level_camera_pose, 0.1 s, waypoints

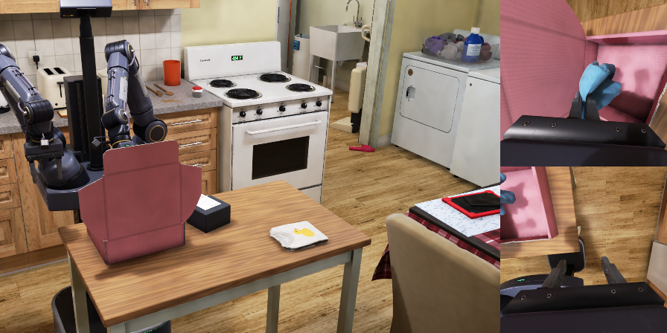R -638 722 1595, 0 100 0, -87 0 -50, 67. L -363 727 1589, 32 77 -56, -37 64 67, 6. Base. Camera 943, 1 38 92, 100 -3 0
R341681649500600500413500450067 L409682647532577444463564567006 B500500500

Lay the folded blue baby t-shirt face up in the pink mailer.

R341681649499600500413500450067 L412683643532577444463564567007
